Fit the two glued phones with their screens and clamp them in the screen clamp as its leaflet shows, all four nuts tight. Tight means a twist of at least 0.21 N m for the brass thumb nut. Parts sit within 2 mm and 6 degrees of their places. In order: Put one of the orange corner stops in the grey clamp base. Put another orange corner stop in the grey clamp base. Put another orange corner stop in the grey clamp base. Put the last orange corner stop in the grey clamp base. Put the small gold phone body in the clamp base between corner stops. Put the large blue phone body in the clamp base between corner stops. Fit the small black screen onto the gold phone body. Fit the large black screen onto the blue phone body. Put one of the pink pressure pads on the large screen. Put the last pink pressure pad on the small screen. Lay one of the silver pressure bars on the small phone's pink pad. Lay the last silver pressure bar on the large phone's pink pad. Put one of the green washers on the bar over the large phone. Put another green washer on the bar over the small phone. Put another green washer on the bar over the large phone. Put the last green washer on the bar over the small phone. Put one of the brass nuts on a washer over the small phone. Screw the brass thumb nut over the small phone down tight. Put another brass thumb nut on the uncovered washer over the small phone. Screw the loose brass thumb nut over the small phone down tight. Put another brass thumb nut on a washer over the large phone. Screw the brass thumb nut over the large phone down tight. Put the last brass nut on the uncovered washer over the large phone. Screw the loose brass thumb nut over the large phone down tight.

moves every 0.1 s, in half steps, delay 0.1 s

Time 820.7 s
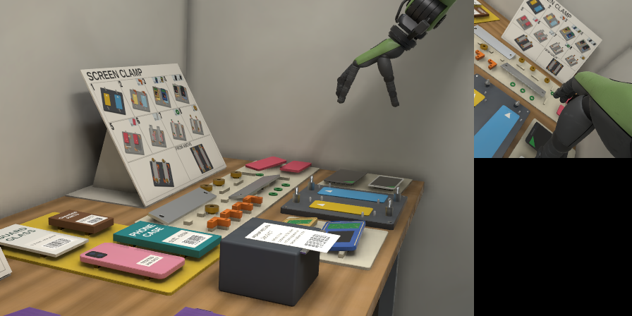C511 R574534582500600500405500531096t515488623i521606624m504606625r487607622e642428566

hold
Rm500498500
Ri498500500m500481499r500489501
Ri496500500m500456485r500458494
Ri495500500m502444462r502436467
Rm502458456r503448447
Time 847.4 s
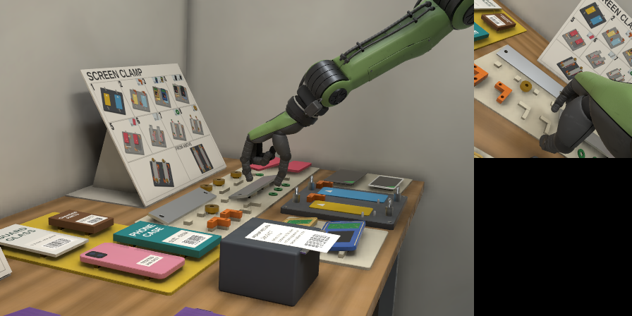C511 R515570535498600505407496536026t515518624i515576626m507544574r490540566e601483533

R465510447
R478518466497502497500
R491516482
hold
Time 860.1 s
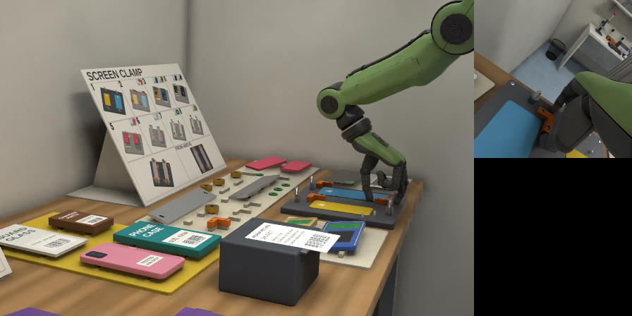C511 R580581550502600500594498465025t515519624i515574626m506544574r490540566e599494518

R498448519494488499500
R508432539489480499500i500501500
R523436558485472499500
R547454572485466499500
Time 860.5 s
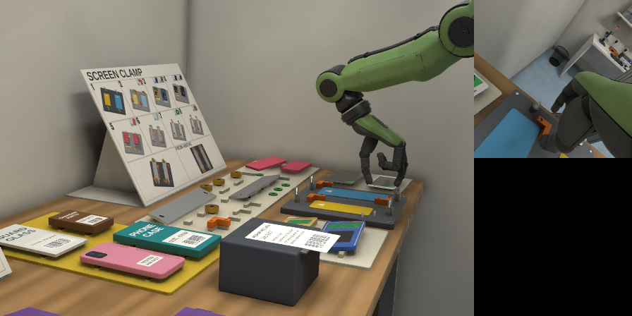C511 R580570556502600495597497475026t515518624i515575626m506544574r490540566e603495519

R564474574488466501500
R572494562495468502500
R567504550501472503500
R557510534503478504500
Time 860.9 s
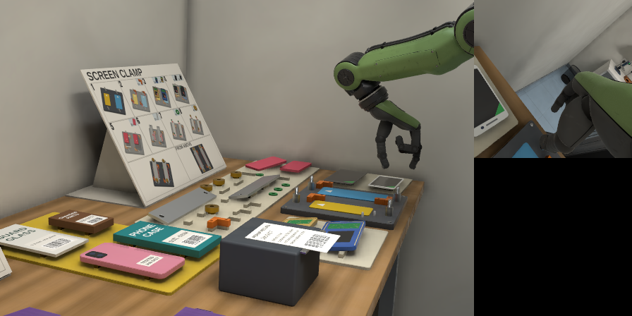C511 R593566569503599488600497498026t515518624i515576626m506544574r490540566e612493525

R543510526504482502500
R525506512
R509502504
hold
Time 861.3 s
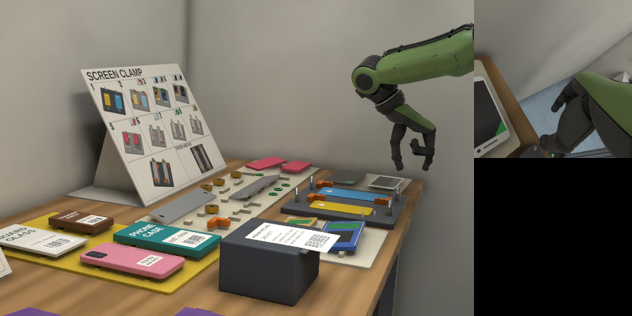C511 R600568574503599490600498508026t515518624i515576626m506544574r490540566e621494526

hold
R500500500500500500500 B500500502
R500500500 B500500508
B500500518
B500500530
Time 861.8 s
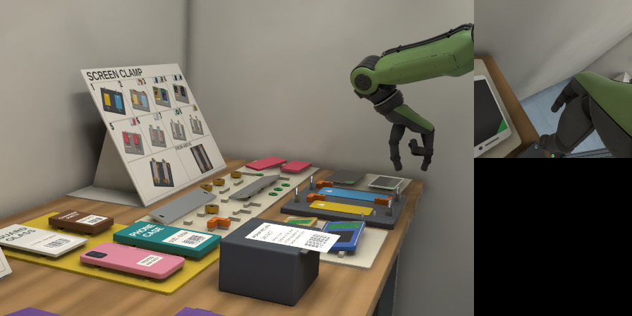C511 R599568574503599490600498509026t515518624i515576626m506544574r490540566e620494526

R496498498 B500500540
B500500549
B500500558
B500500565
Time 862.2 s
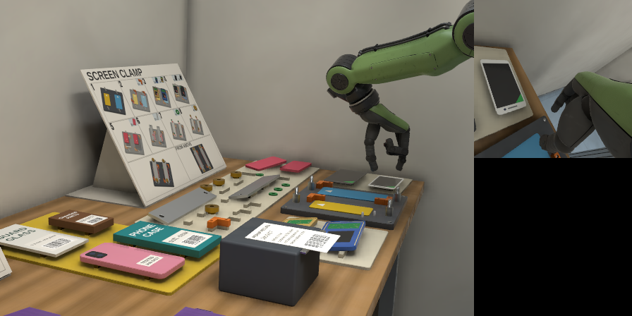C511 R582568570504599491598498521026t515518624i515576626m506544574r490540566e611494526

B500500572
R498500499 B500500576
B500500581
B500500584
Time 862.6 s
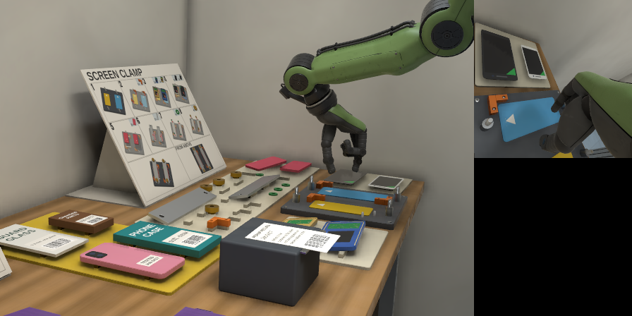C511 R556568560506599492591498541026t515518624i515576626m506544574r490540566e594494523

B500500586
B500500587
B500500585
B500500584
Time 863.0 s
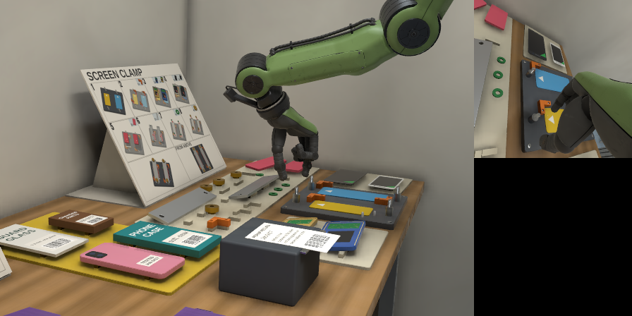C511 R529568541508599493579498561026t515518624i515576626m506544574r490540566e575494514

B500500580
B500500575
B500500569
B500500563
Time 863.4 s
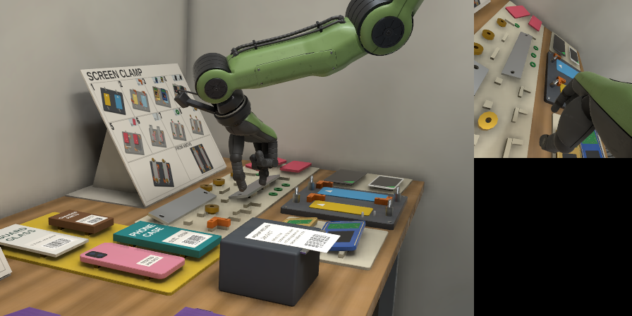C511 R509568518509599495563498577026t515518624i515576626m506544574r490540566e559494502

B500500555
B500500546
B500500536
R500500502 B500500526
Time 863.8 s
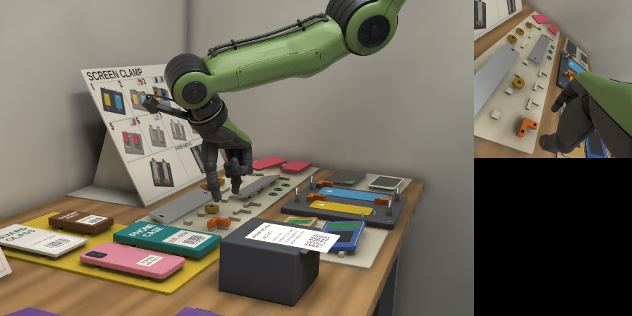C511 R499568501510599497551498586026t515518624i515576626m506544574r490540566e550494491

B500500516
R502500502
hold
hold
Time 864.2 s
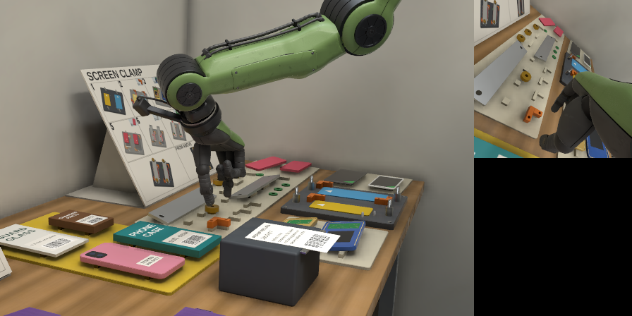C511 R497568496510599497547498588026t515518624i515576626m506544574r490540566e547494488

hold
hold
R504508518500494502500
R508516533500488504500
R513520537499486506500
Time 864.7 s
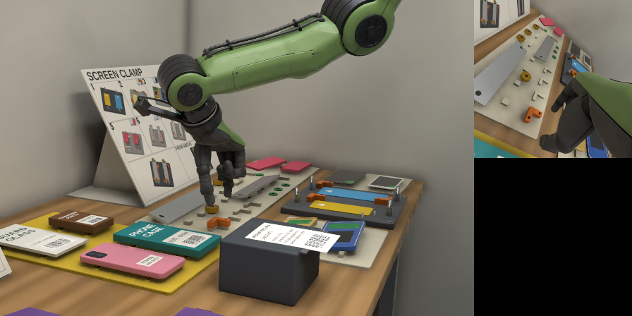C511 R497568497509600497546498589026t515518624i515576626m506544574r490540566e548494489

R513518527499488506500
R510512515
hold
hold
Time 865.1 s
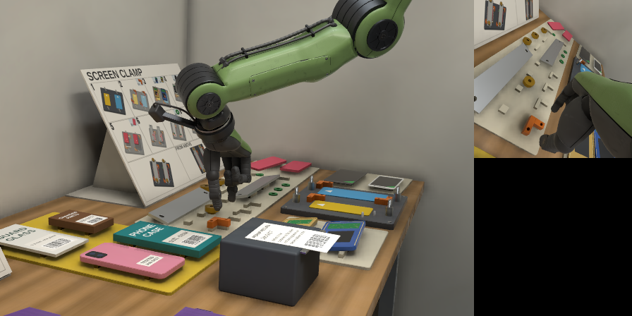C511 R499572503506600498539500592026t515518624i515576626m506544574r490540566e553495493

R500498498
R498500500500498500500
R486510504498498500500
R475522507496498499500
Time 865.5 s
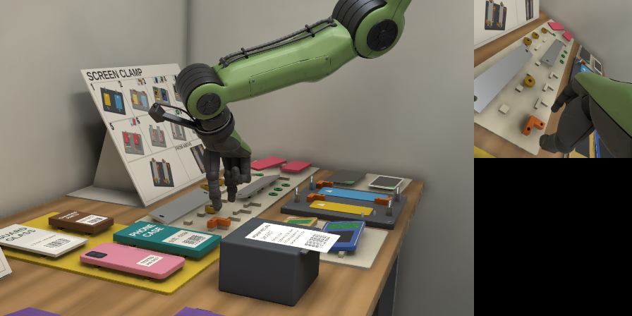C511 R499572503506600498539500592026t515518624i515576626m506544574r490540566e553495493

R472526505494498497500
R482526502494498497500
R492524501496500499500
R500520502498500498500
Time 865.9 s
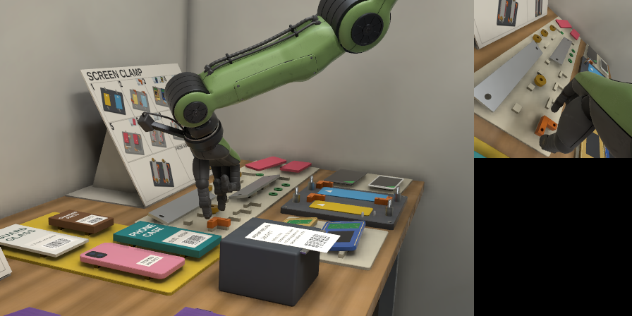C511 R494577504508599494538502593026t515518624i515576626m506544574r490540566e546493489

R502514502498500498500
R502512500
hold
R498502500500500500500
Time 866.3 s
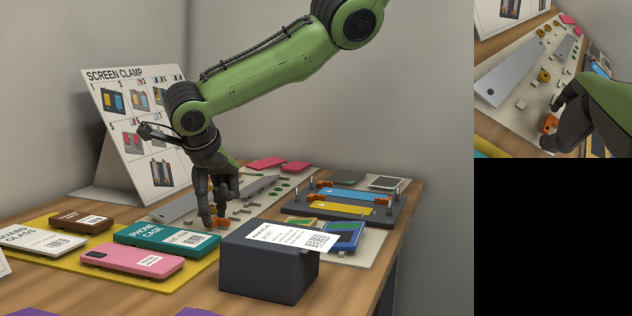C511 R494580504509599492538504592026t515518624i515576626m506544574r490540566e543492487

hold
Rt500505501i500494500
hold
Rt500505500i500494500
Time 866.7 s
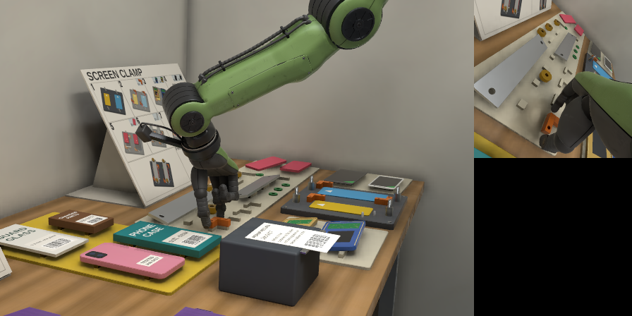C511 R494581504509599492538504592025t515519624i515575626m506544574r490540566e543492487

Rt500506500i500494500
Rt500506500i500494500
Rt500501500i500498500
Rt501505498i501493498m500500499
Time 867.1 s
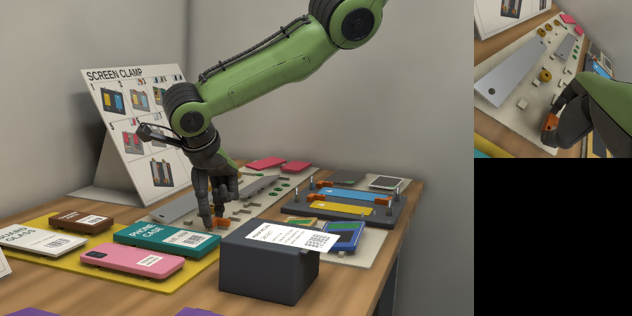C511 R494581505509599492538504592016t515524625i515569626m506544574r490540566e543492487

Rt501511497i501488497m500500497r500500497
Rt502515496i502485496
Rt501515496m500500497r500500497
Rt501516496i502485496m500500497r500500497
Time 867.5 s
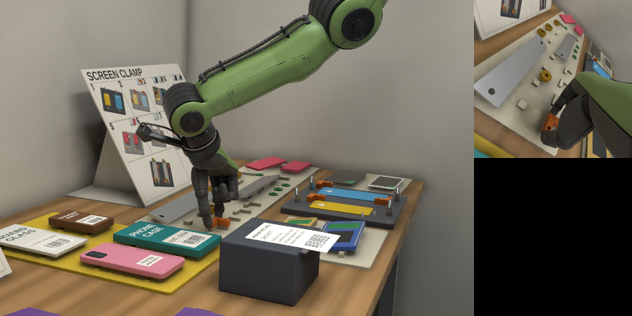C511 R494581505509599492538504592015t515525624i515567626m506544572r490540563e543492487

Rm500500497
Rm500500497r500500497
hold
Rm500500497r500501497
